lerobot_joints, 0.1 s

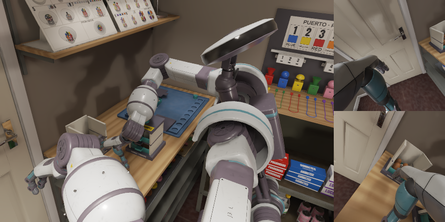R joints 111 30 -116 122 39 -84 118, 605 -25 47, 0 0 -100, 97 -25 0, 119, tips 22 -32 141, 30 147 141, 6 149 143. L joints 82 95 -52 133 70 -65 45, 547 417 304, 1 0 -100, -100 -1 -1, 119, tips 22 14 152, 30 -130 154, 6 -130 154. Torso joints 471. Base. Camera 99 837 931, 23 -83 -51, -95 -29 5
{"right_j1.pos": 111.4, "right_j2.pos": 30.1, "right_j3.pos": -115.6, "right_j4.pos": 121.7, "right_j5.pos": 38.6, "right_j6.pos": -84.4, "right_j7.pos": 118.4, "right_grip.pos": 100, "right_thumb_x.pos": 21.9, "right_thumb_y.pos": -32.0, "right_thumb_z.pos": 140.9, "right_index_x.pos": 29.6, "right_index_y.pos": 147.4, "right_index_z.pos": 141.2, "right_middle_x.pos": 6.0, "right_middle_y.pos": 148.5, "right_middle_z.pos": 142.7, "left_j1.pos": 82.3, "left_j2.pos": 94.5, "left_j3.pos": -52.1, "left_j4.pos": 133.2, "left_j5.pos": 70.3, "left_j6.pos": -64.8, "left_j7.pos": 45.1, "left_grip.pos": 100, "left_thumb_x.pos": 21.5, "left_thumb_y.pos": 13.6, "left_thumb_z.pos": 151.9, "left_index_x.pos": 29.9, "left_index_y.pos": -129.6, "left_index_z.pos": 153.6, "left_middle_x.pos": 5.8, "left_middle_y.pos": -130.2, "left_middle_z.pos": 154.5, "t1.pos": 470.8, "forward.pos": 0.0, "left.pos": 0.0, "turn_left.pos": 0.0}

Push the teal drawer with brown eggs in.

{"right_j1.pos": 112.3, "right_j2.pos": 30.3, "right_j3.pos": -115.5, "right_j4.pos": 124.7, "right_j5.pos": 39.3, "right_j6.pos": -86.2, "right_j7.pos": 119.4, "right_grip.pos": 100, "right_thumb_x.pos": 21.9, "right_thumb_y.pos": -29.0, "right_thumb_z.pos": 142.9, "right_index_x.pos": 29.6, "right_index_y.pos": 144.4, "right_index_z.pos": 144.2, "right_middle_x.pos": 6.0, "right_middle_y.pos": 143.5, "right_middle_z.pos": 146.7, "left_j1.pos": 82.2, "left_j2.pos": 94.6, "left_j3.pos": -52.1, "left_j4.pos": 133.2, "left_j5.pos": 70.3, "left_j6.pos": -64.7, "left_j7.pos": 45.1, "left_grip.pos": 100, "left_thumb_x.pos": 21.5, "left_thumb_y.pos": 13.6, "left_thumb_z.pos": 151.9, "left_index_x.pos": 29.9, "left_index_y.pos": -129.6, "left_index_z.pos": 153.6, "left_middle_x.pos": 5.8, "left_middle_y.pos": -130.2, "left_middle_z.pos": 154.5, "t1.pos": 471.3, "forward.pos": -0.1, "left.pos": 0.1, "turn_left.pos": 0.0}
